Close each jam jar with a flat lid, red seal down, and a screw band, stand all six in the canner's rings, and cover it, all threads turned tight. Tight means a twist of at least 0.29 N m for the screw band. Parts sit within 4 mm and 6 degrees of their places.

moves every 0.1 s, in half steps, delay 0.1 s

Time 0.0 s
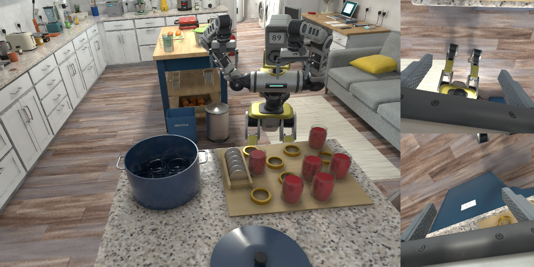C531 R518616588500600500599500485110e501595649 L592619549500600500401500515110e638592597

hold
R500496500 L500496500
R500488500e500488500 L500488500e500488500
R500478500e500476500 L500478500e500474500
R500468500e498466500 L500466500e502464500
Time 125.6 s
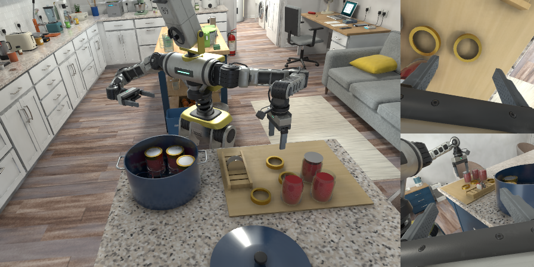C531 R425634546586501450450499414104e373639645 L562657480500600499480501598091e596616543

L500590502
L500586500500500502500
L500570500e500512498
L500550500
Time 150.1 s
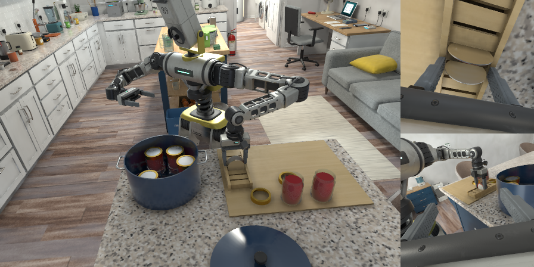C531 R425634546587500451451499413104e373640644 L521678475500600500400500493066e585614507

hold
L500496500
L500482500500500500496
L500468500
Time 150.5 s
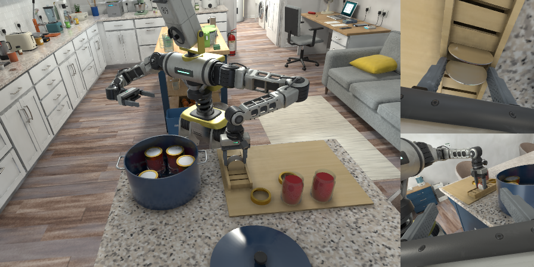C531 R425634546587500451451499413104e373640644 L521677475500600500400500493066e585614507

L500468500
L500478500
L501492494
L500502488
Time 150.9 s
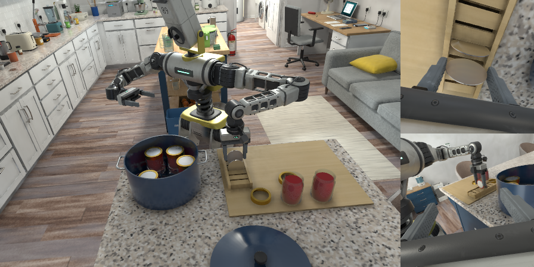C531 R425634546587500451451499413104e373640644 L521671475500600500400500493066e585614507

L501510490
L499514496
L500510498
hold
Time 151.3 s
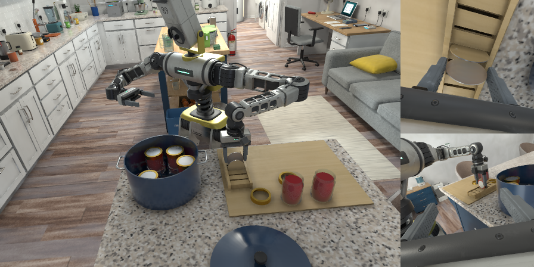C531 R425634546587500451451499413104e373640644 L521673473500600500400500493066e585613506

hold
hold
L500484500
L500458500
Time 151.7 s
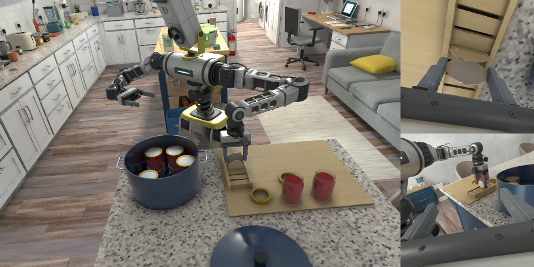C531 R425634546587500451451499413104e373640644 L521672473500600500400500493066e585613506

L500440500e500508502
L500438500500496500500
L502450498500480500500
L508462497500460500500
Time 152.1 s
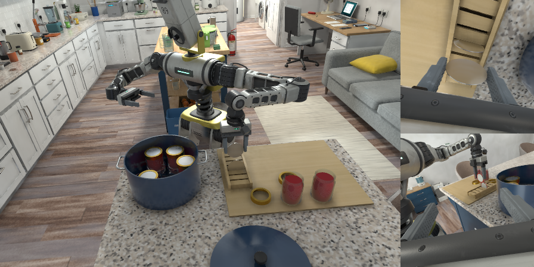C531 R425634546587500451451499413104e373640644 L521661473500600500400500492066e585614506

L515466492500444500500
L524470487500430500500
L534478481500416500500
L541486476500406500500
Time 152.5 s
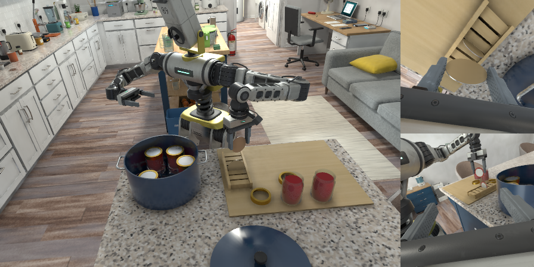C531 R425634546587500451451499413104e373640644 L525653471500600499416500446066e585614507

L551492473500400500500e511514521
L556496468500398500500
L558500466500398500500
L560500468500398500500
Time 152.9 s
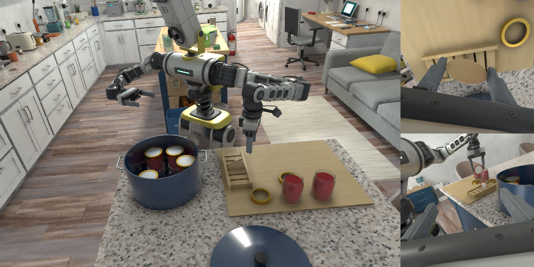C531 R425634546587500451451499413104e373640644 L537651465500600500477500403066e587616511

L558498468500398500500
L558498468500400498500
L558500468500400498500
L558500468500398500500
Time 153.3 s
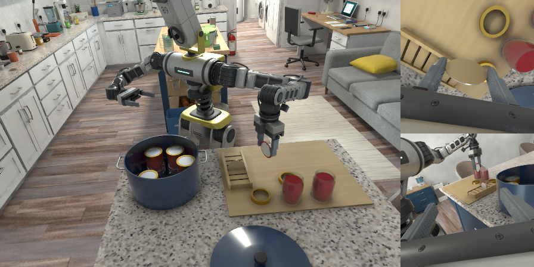C531 R425634546587500451451499413104e373640644 L548651458500600500543500410066e589616514

L558498466500398500500
L558498466500398498500e497502494
L558498466500398498500e497504494
L560496468498398498500e497500494
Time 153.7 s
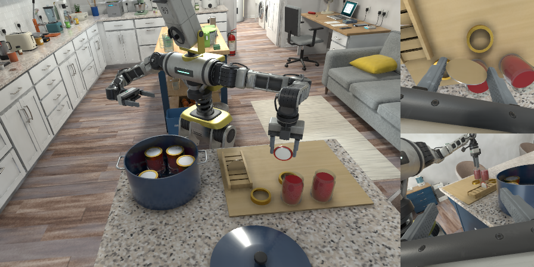C531 R425634546587500451451499413104e373640644 L563651450500600501597500476066e589615514

L562496466498398498500e494496489
L562498466500400500500e492496483
L560498466500406500500
L556498468500416498500
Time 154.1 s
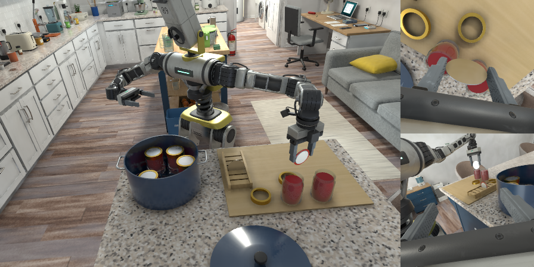C531 R425634546587500451451499413104e373640644 L576650443499600501586500551066e588615512

L543498476500436498500
L528498484500458498500
L513498492498478500500
L504500497
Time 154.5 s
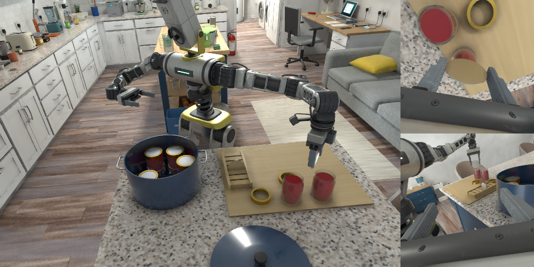C531 R425634546587500451451499413104e373640644 L585650438500600501557500582066e586613508

L500500500500500500500
hold
L498502500
L496516503
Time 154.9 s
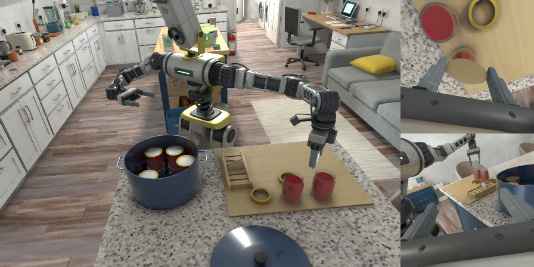C531 R425634546587500451451499413104e373640644 L585650438500600500556500583066e586613508

L495530505
L498530502
L504522497
L511512492
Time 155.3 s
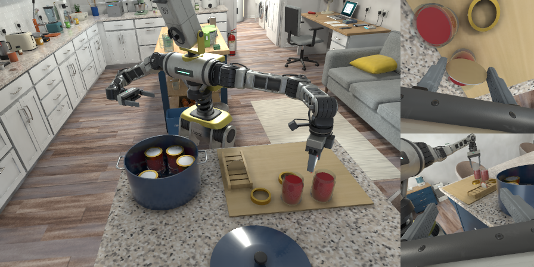C531 R425634546587500451451499413104e373640644 L584655439500600500556500583066e587613509

L517506488
L518508485
L520512485
L520514485
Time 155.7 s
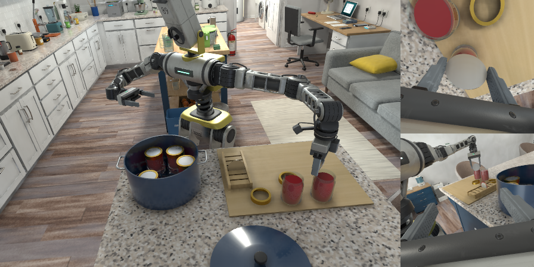C531 R425634546587500451451499413104e373640644 L588657436499600500556500583066e586613507

L521514487
L519514487
L517512488
hold
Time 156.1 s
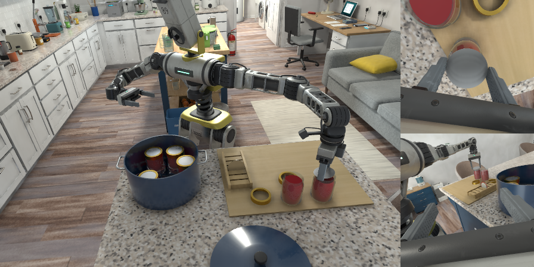C531 R425634546587500451451499413104e373640644 L592660433500600500556500583066e584612505

L504502499500500498500
hold
L500500500
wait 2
L498500500500502502522
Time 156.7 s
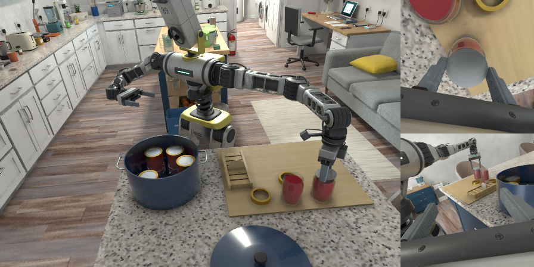C531 R425634546587500451451499413104e373640644 L593661433500600500556500583066e583612504

hold
L500500500500500500500
hold
hold
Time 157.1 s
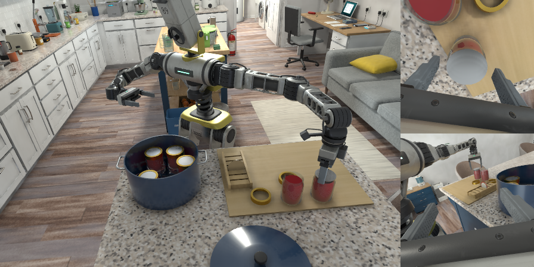C531 R425634546587500451451499413104e373640644 L593661433500600500557500582088e583612504

hold
L496490503500502500500
L491480507500506500503
L482482518500512500500
L472490530500518500500e516516530
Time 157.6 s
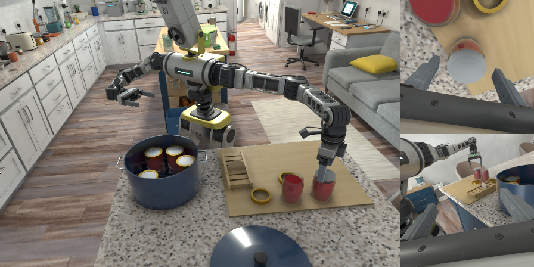C531 R425634546587500451451499413104e373640644 L592659433500600500559500581091e584612504

L453496544500526500500
L437498559500532500500
L432498565500534500500
L436498563500532502500
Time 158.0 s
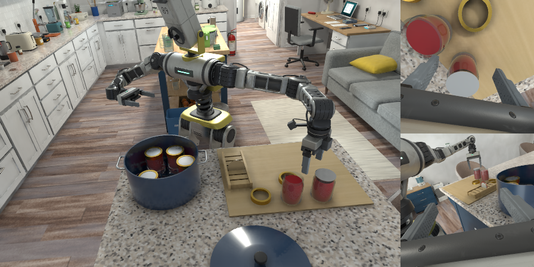C531 R425634546587500451451499413104e373640644 L582657443501600500573500569091e589615513

L450498551502524502500
L464498535502516502500
L482498516
L495500505
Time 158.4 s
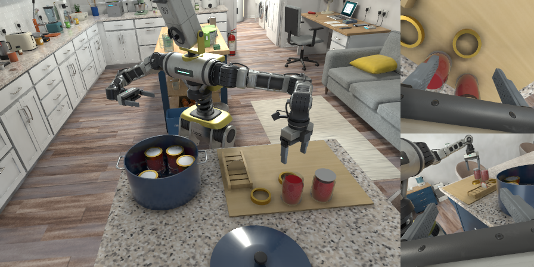C531 R425634546587500451451499413104e373640644 L572657453500600500584500555091e592617521

hold
hold
L500524500500502500500
L498550502
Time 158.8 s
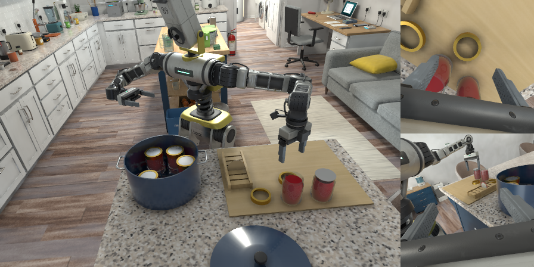C531 R425634546587500451451499413104e373640644 L570657454500600500585500553091e592617521

L498576502
L498590500e501508504
L500586500
L500570500
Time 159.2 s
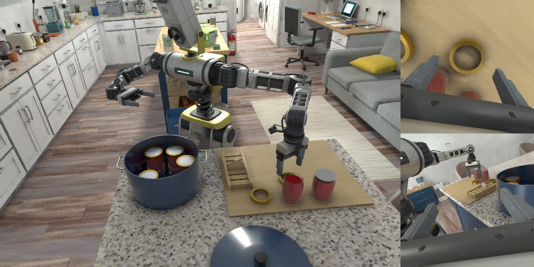C531 R425634546587500451451499413104e373640644 L570672455500600501585500553091e593617523

L500550502
L500534500
L500518500
hold
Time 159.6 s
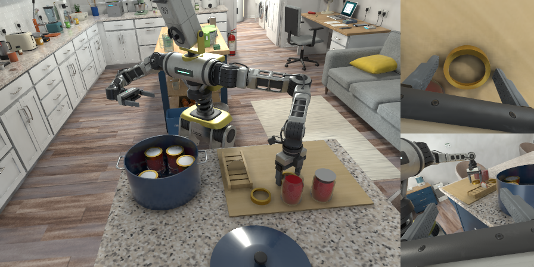C531 R425634546587500451451499413104e373640644 L570684455500600500585500553091e592617522

hold
L500498500500500500460
L500500500500500500460
L500500500500500500460
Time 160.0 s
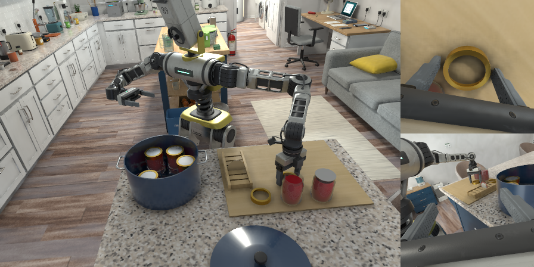C531 R425634546587500451451499413104e373640644 L570685455500600500585500553085e592617522

L500502500500500500490
L500502498500500500490
L500502498500500500490
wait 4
L500474500
L500444500e503502510
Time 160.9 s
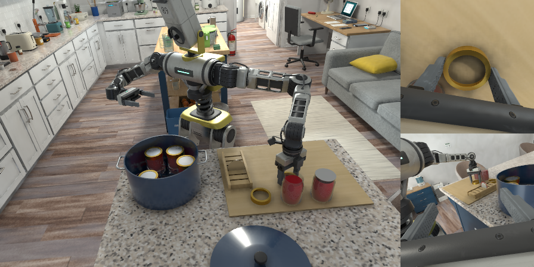C531 R425634546587500451451499413104e373640644 L570685455500600500585500553071e592617522

L500428502e501506504
L500428500500496500500
L502442500500478500500
L504458499502458500500
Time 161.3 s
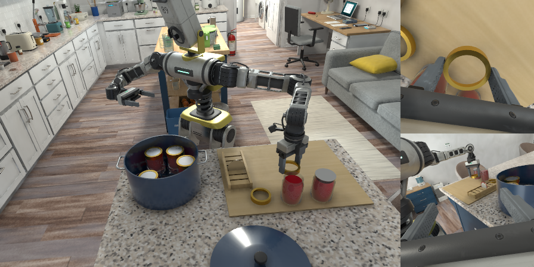C531 R425634546587500451451499413104e373640644 L570671455500600500584500554071e593617523

L512462496502440500500
L521460493500426500500e497504492
L537464489500412500500e497506492
L550472483500400500500e496500488
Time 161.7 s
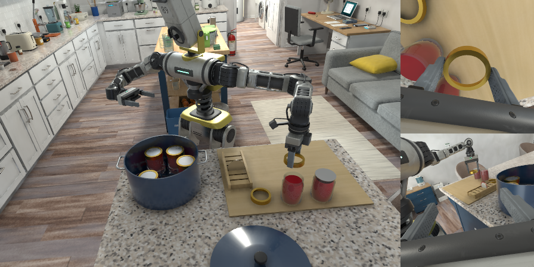C531 R425634546587500451451499413104e373640644 L573660454500600500547500588072e592617522

L553478475500394500500e493496481
L550480465500392498500e490492473
L545480458500390498500e485490460
L540480450500392500500
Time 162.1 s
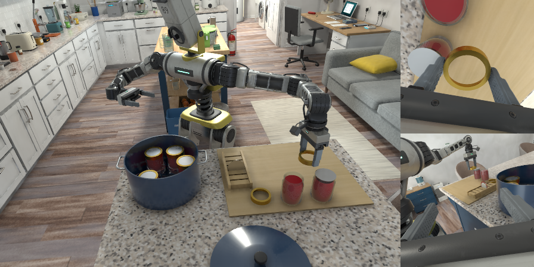C531 R425634546587500451451499413104e373640644 L583656449500600500478500598072e591616519

L533480445500396500500
L529482444500404498500
L520484453500428498500
L512490468500452498500
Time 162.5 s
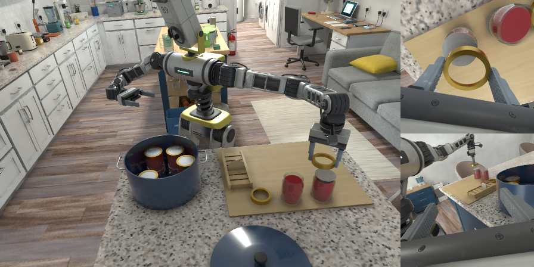C531 R425634546587500451451499413104e373640644 L592651436499600500412499547072e585612507

L506496483498476498500
hold
L500500500500500500500
hold
hold
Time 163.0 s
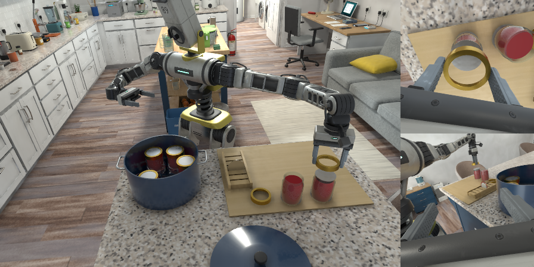C531 R425634546587500451451499413104e373640644 L593650433500600500405500533071e582611502

L499522496
L499542494
L499546496
L500538500
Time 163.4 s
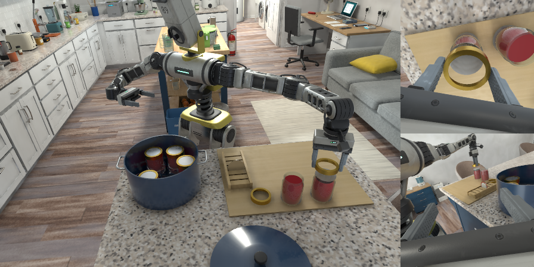C531 R425634546587500451451499413104e373640644 L593655432500600500406500533071e582611502

L500530502
L500522500
L500512500
hold
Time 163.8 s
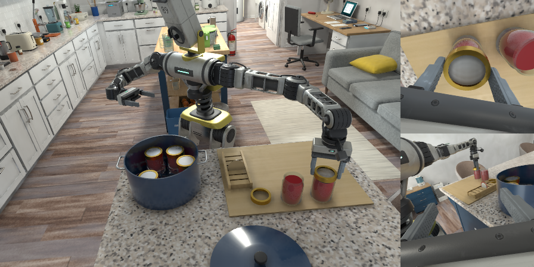C531 R425634546587500451451499413104e373640644 L593662432500600500405500533071e583611503

hold
L498506498500546500500
L498506498500592500500e498504500
L500506498500610500500
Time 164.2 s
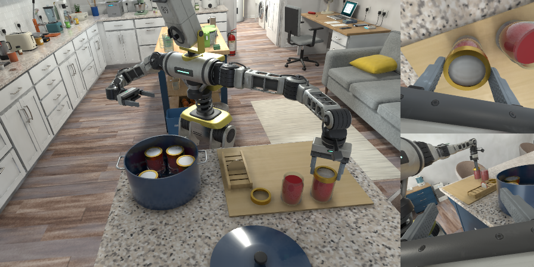C531 R425634546587500451451499413104e373640644 L593662432500600500416500554071e583611503

L500508498500612500500
L500508498500612500500
L502508498500612500500
L502508498500610500500
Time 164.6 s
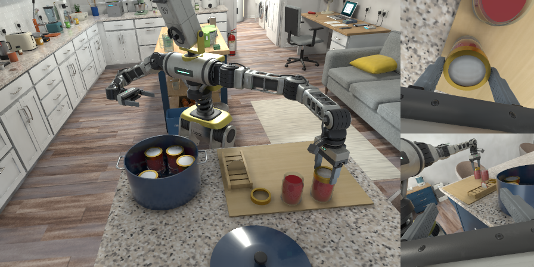C531 R425634546587500451451499413104e373640644 L592662432500600500473500596071e583611503

L501508496500610500500e500504500
L501508496500612500500e500506500
Re498492502 L499508496500612500500e500504500
L499508496500612500500e500502500
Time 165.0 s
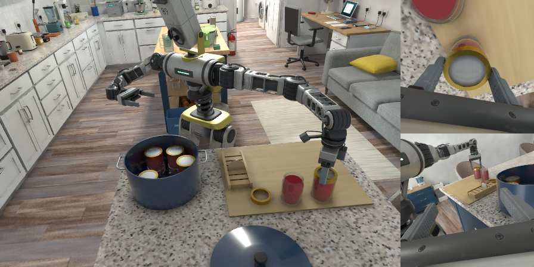C531 R425634546587500451451499413104e373641644 L593662432500600500553500585071e583612503

L497508496500612500500
L497508496500612500500
L497508496500612500500
L500508500502612500500
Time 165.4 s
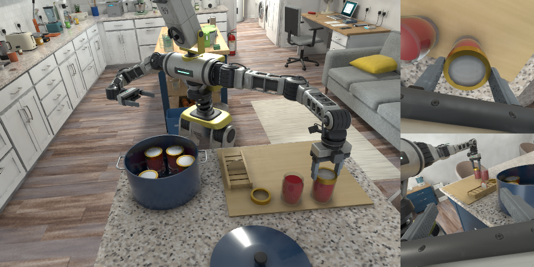C531 R425634546587500451451499413104e373640644 L593662432500600500600500507071e583612503

L500508500500612500500
L498508500500612500500
L498508500502612500500
L500508502502610500500
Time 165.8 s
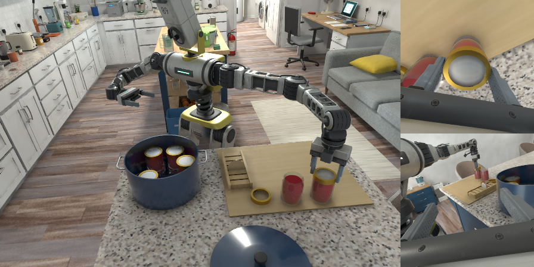C531 R425634546587500451451499413104e373640644 L592662432500600499579500439071e583611503

L502508502500610500500e502506502
L503508504500612498500
L503508504502612498500
L504508501502610500500
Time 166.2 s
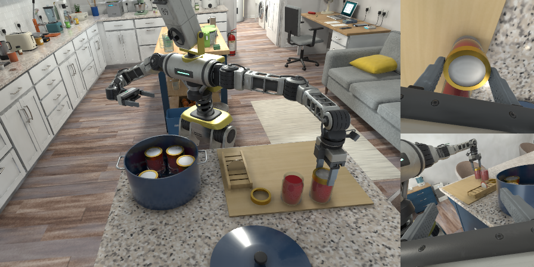C531 R425634546587500451451499413104e373641644 L592662432500600499497499400071e583612503

L504508503502602500500
L503508504502566498500
hold
hold
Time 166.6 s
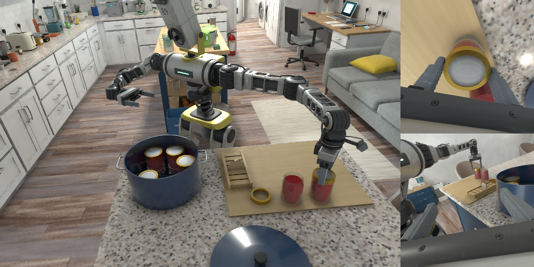C531 R425634546587500451451499413104e373640644 L592663431499600499443499418071e583611503

hold
L504480503
L506448503
L500406500
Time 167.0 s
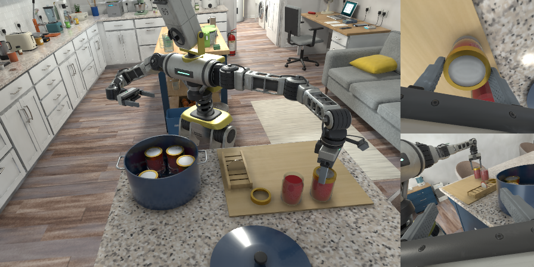C531 R425634546587500451451499413104e373641644 L593660432500600500442500419071e583611503

L496382501
L490392499500498500500
L483422496500494500500
L475456491498492500500
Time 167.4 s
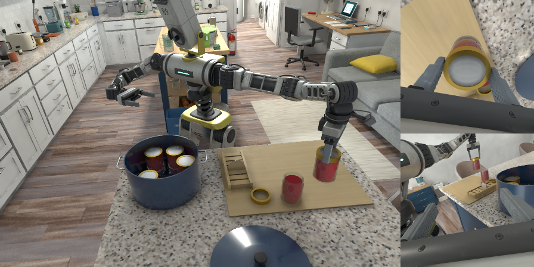C531 R425634546587500451451499413104e373640644 L592638432500600500443500418071e579610498

L468478490498492500500
L466486490500494500500
L466488490500494500500e488494487
L466488490500494500500e489492489
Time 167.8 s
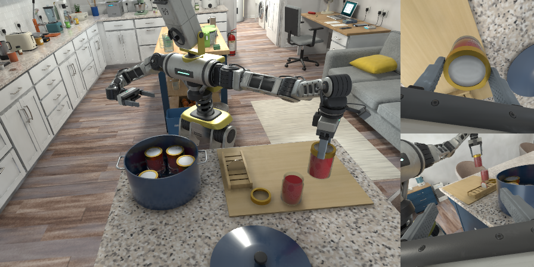C531 R425634546587500451451499413104e373640644 L585634429500600500447500415071e576609495

Re498498500 L452492486500490500500e491486493
L414500475500486500500e482486486
L376504464500478500500e469482478
L369502467500476500500
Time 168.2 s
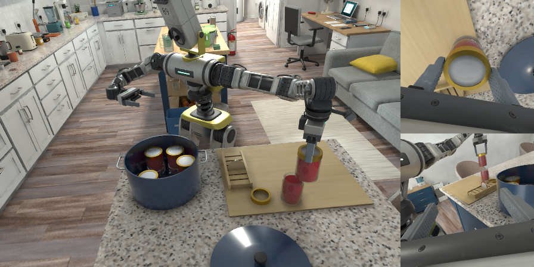C531 R425634546587500451451499413104e372640644 L571634425500600500455500411071e573607493

L386492479500476502500
L409472498500480502500
L426458518498486500500
L438454536498488500500
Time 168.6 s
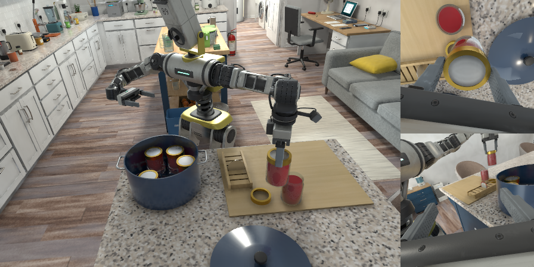C531 R425634546587500451451499413104e372640644 L549632421500600500469500405071e566603487

L448454547500490502500e510478511
R511500489 L442462562500484502500e519472520
R526500470 L426474580500476500500e521478521
R547500445 L413488590502474500500e514490514
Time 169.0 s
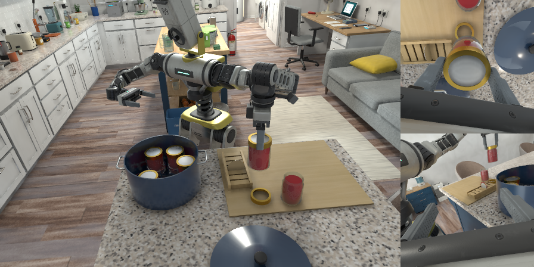C531 R427634544587500451451499413104e372641643 L534623434500600499482499402071e568599489

R566500421 L409494593502476500500
R577500407 L408496595502478502500
R580500403 L406496597500478502500
R580500403502502500500 L406496597500478500500
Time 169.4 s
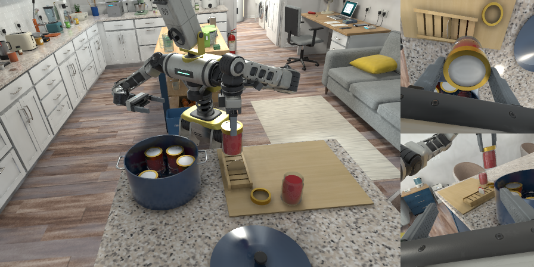C531 R442634526588500452452499412104e372650623 L514622454500600500500500400071e569598490

R580500403 L406498597500478500500e470462488
R580500405 L406498595500476502500e460452487
R579500407 L407496593500476502500e448446487
R566500421 L412496584502480502500e440446488
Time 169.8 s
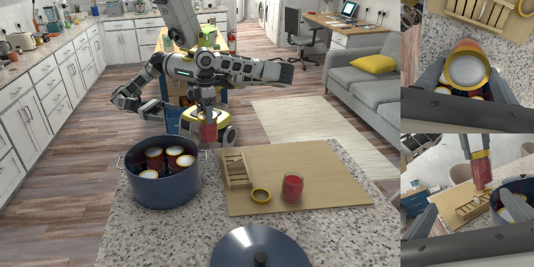C531 R457634507588500452452500412104e376652595 L496622472500600499515499401071e562590488

R547500443 L418496569502484502500e438448490
R526500466 L423496559500486502500
R508500487 L422496553500488500500
L427496544500490500500
